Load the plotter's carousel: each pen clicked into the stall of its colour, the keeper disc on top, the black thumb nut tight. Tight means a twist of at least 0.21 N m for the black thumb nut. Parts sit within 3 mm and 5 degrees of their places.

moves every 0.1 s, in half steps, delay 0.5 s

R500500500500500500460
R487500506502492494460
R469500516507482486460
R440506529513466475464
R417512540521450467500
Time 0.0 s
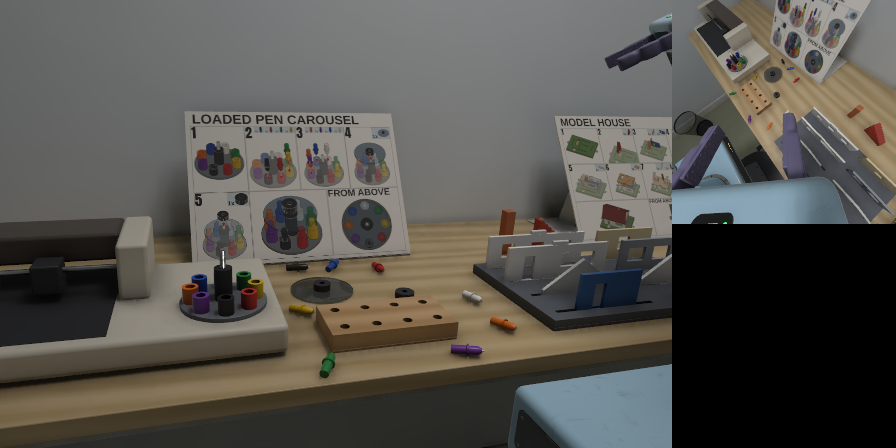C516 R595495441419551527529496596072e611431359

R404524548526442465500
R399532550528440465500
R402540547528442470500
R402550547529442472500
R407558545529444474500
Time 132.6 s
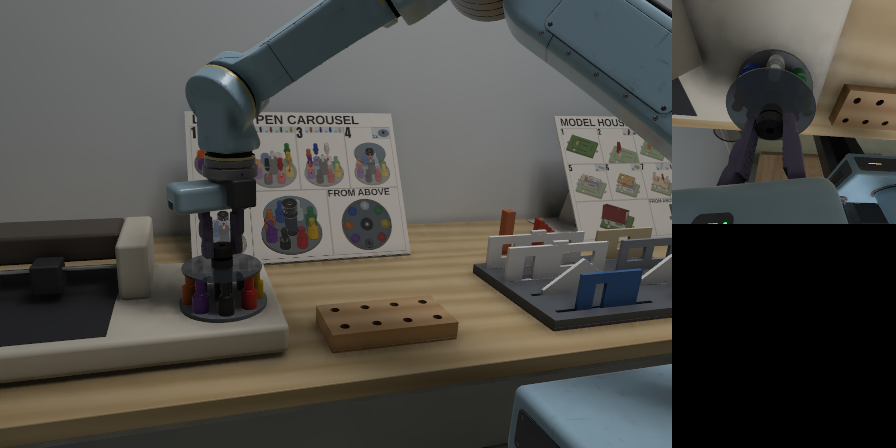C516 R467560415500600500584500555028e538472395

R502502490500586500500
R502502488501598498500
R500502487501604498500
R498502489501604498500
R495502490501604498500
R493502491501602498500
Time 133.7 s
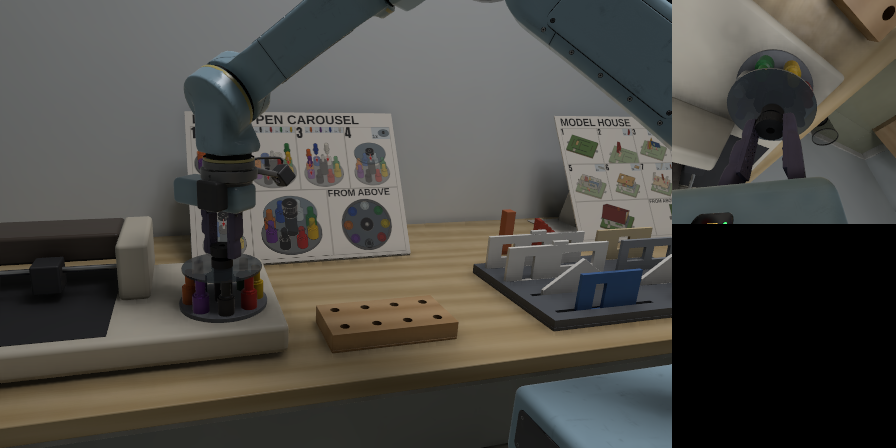C516 R467560411500600500576500435027e533470381

R490502505500604500500
R491502507501604498500
R490504509501606498500e476526472
R493504512501604498500e476526472
R495504513501604498500e479526477
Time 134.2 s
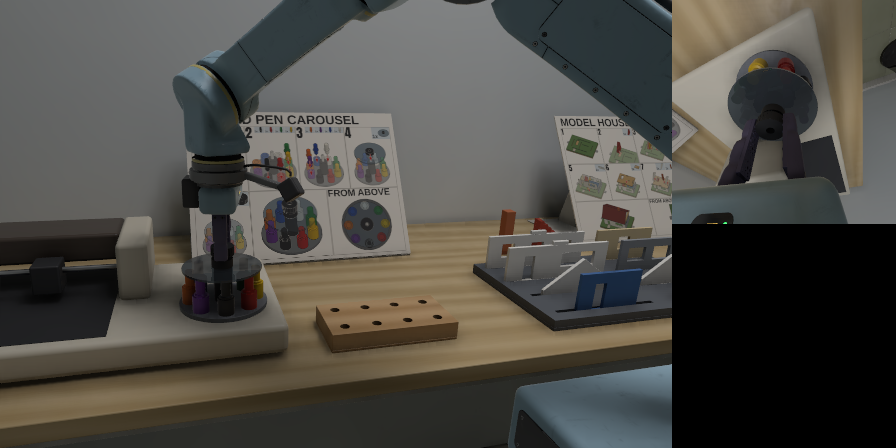C516 R464560409500600500487500401027e528473372

R497504514501604498500e482526480
R501504515501604498500e481528482
R503504516501606498500e481528482
R505504515499604497500e483526483
R508504514499604497500
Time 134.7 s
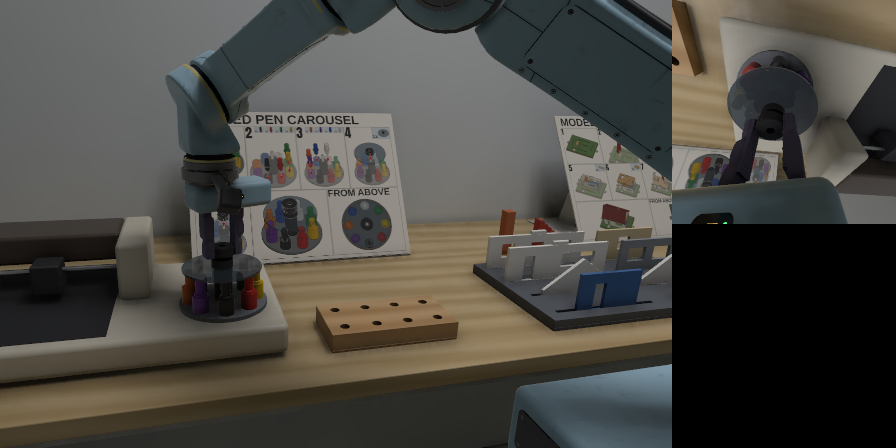C516 R461560411500600500411500455027e522479365

R510504514499604497500
R511504510499604497500
R512504509501604498500
R512504507501604498500
R513502505501606498500e484532475
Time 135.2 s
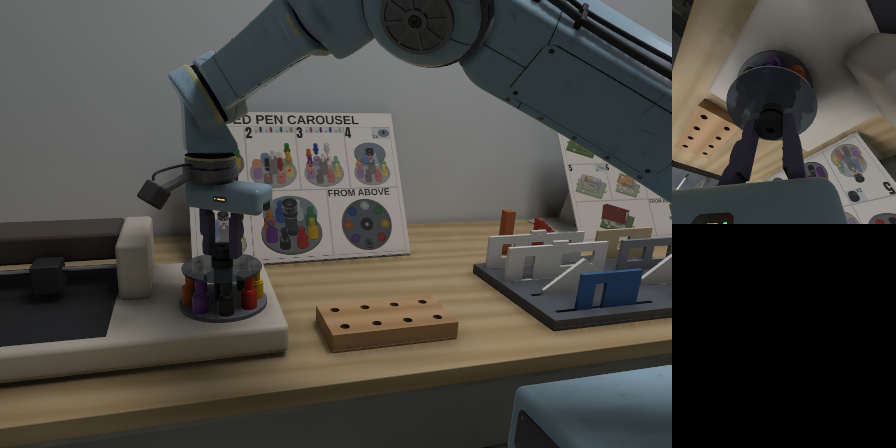C516 R461560414499600500413500550027e518485360

R514502503501606498500e484534473
R513502500500604500500e486532474
R511502500500590500500e487530476
R509502499501574498500
R506502502501544498500
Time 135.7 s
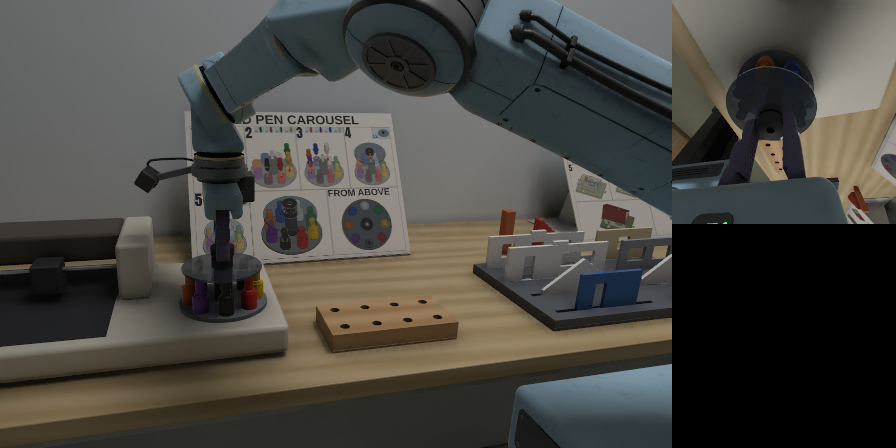C516 R464560416500600500493500600027e515492354

hold
hold
hold
R503502503500500500511
hold
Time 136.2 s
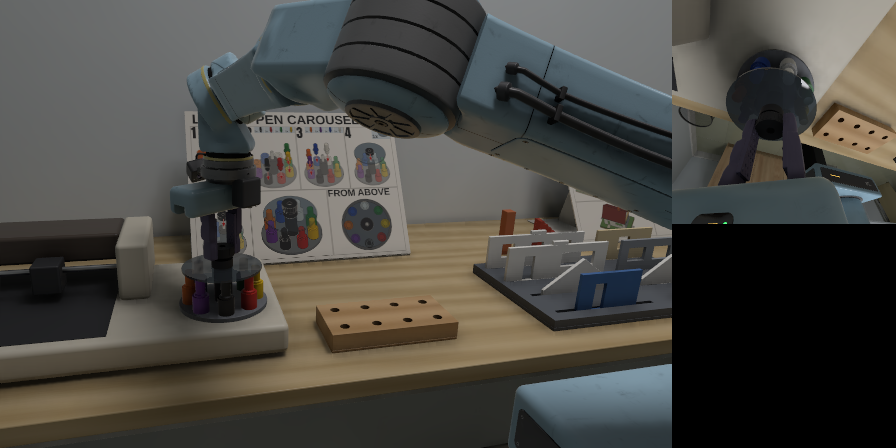C516 R467560415500600500568500573027e512499348

hold
hold
R501502503500496500500
R504500508500490500500
R503500510500472500500
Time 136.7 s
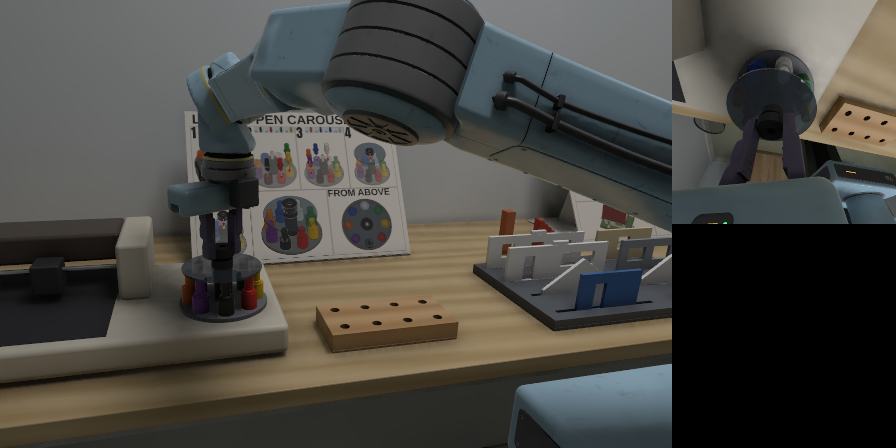C516 R467560415500600500571500571033e512499348

R497500508500450500500
R490500505500430500500
R486500503500414500500
R484500503499404502500
R485498501499400502500
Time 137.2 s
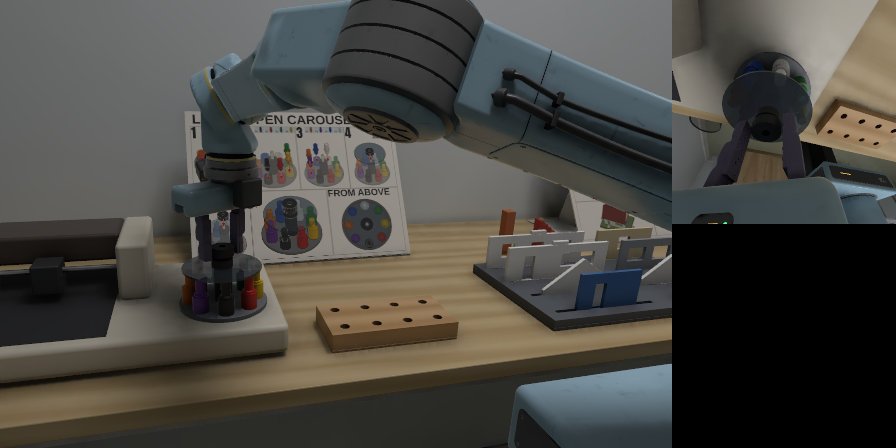C516 R467561417500600500563500578038e512498349

R485498499500402500500e511482523
R485500495500402500500e508488520
R486500493500408500500
R490500492500420500500
R495500492500442500500
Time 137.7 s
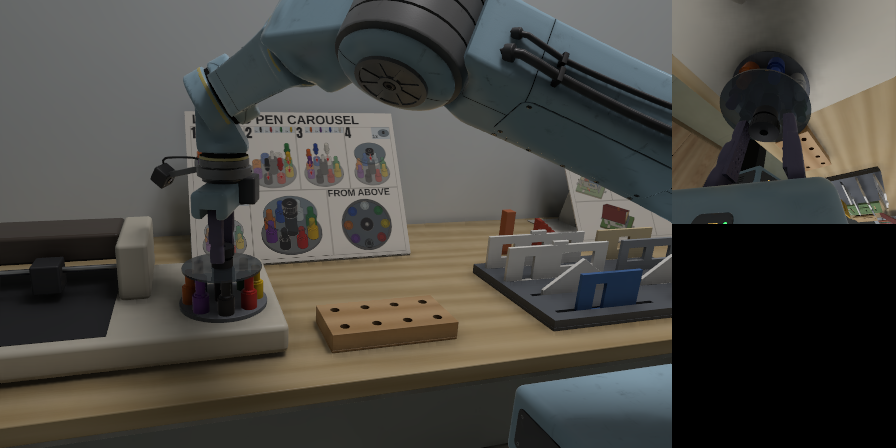C516 R464561418500600500488500599038e515491356

R503500492500474500500
R505500493500494500462
hold
hold
hold
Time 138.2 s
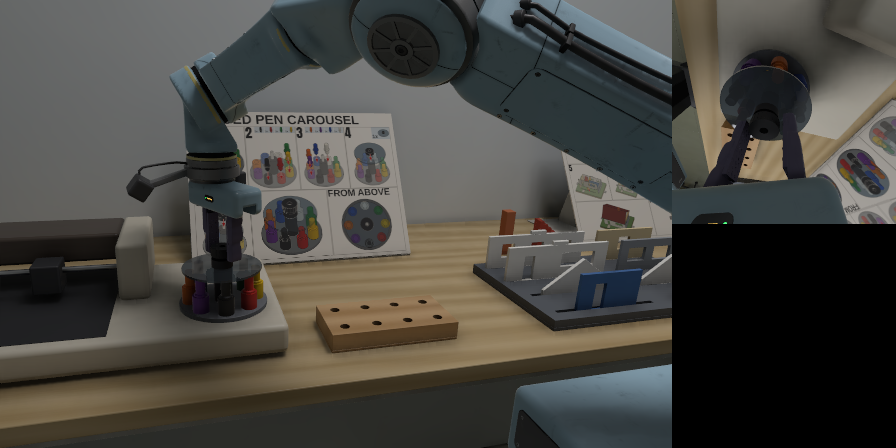C516 R461561416500600500422500562038e517487361

hold
hold
hold
hold
R501500504500526500500
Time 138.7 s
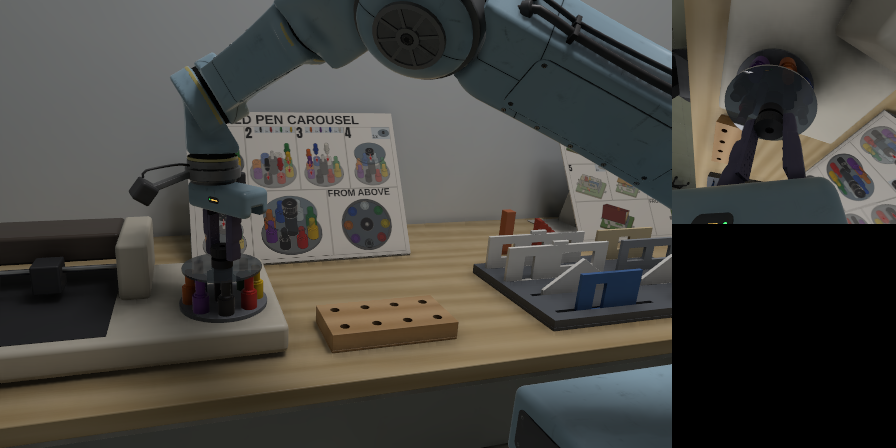C516 R462561415500600500420500560028e518486360

R504500506500552500500
R504500506500570500500
R506500507500576500500
R504500506500572500500
R505500504500566500500e489520483
R503500503500558500500
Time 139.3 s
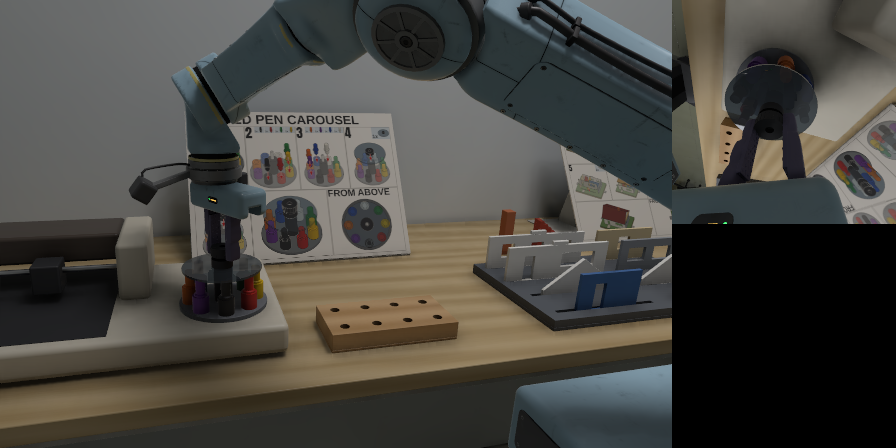C516 R462561415500600500432500574027e517487359

R503500503500552500500
R501500504500540500500
R501500504500530500500
R499500504500520500500
hold
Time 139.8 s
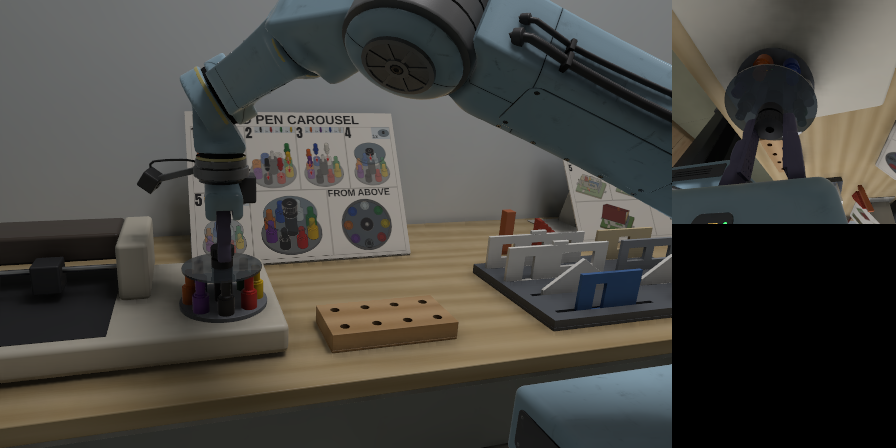C516 R464561416500600500486500599027e515491355

hold
R499500504500508500511
hold
R499500504
hold
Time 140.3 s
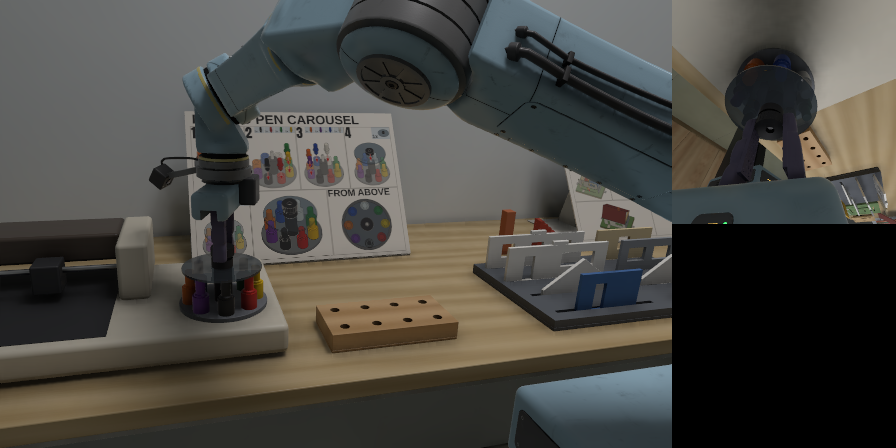C516 R465561416500600500505500600027e514492353

hold
R501496504
R501490509
R502470507
R502448501500500500534
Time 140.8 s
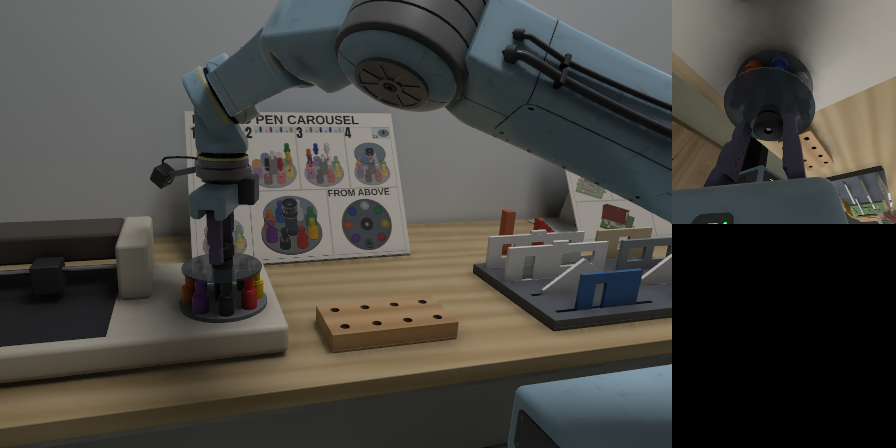C516 R465561416500600500508500600038e514493354

R510426495
R522416491
R538420482
R547432477e532446465
R534460483
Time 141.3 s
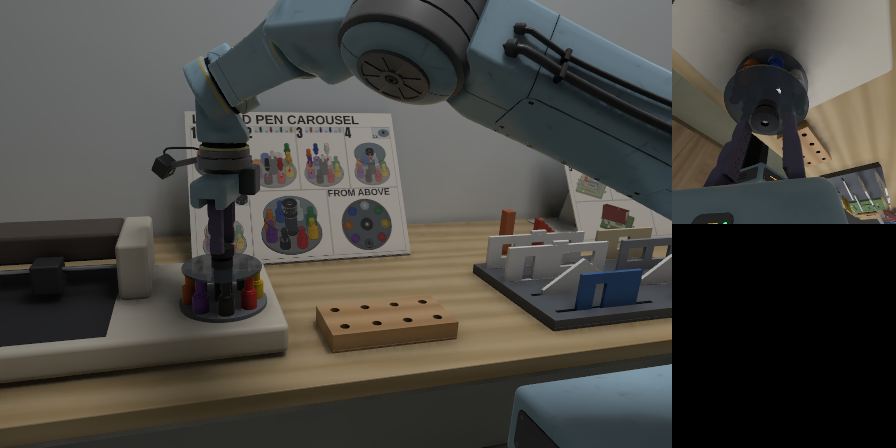C516 R465554418500600500508500600039e516489355

hold
hold
hold
hold
R500500500
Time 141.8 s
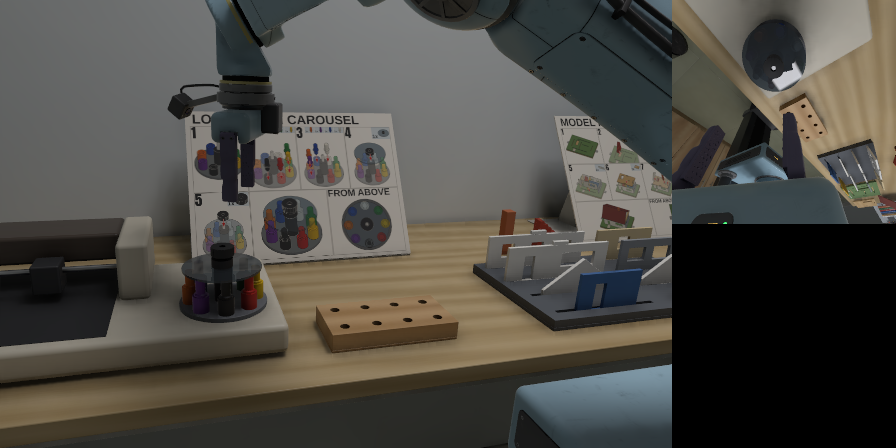C516 R474536413499600500508500600072e523476349

hold
hold
hold
hold
hold
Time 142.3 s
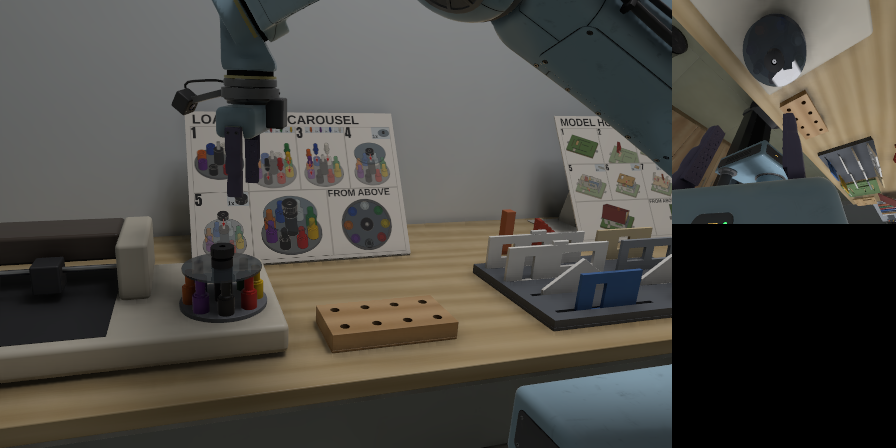C516 R474536414500600500508500600072e523476349

hold
hold
hold
hold
hold
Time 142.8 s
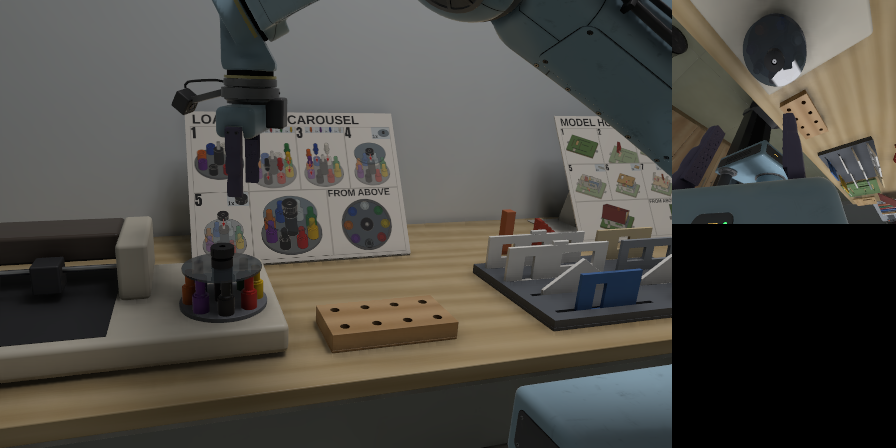C516 R474536414500600500508500600072e523476349

done
